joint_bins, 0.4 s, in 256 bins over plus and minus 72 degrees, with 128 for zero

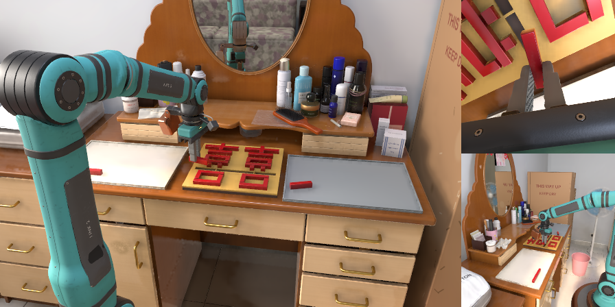R joints 16 -4 118 0 66 -88, 570 -142 65, 0 1 -100, -95 31 0, 13. Camera -554 -416 696, 87 12 -48, 13 -99 -2

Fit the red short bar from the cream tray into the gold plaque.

129 129 128 127 127 114 0
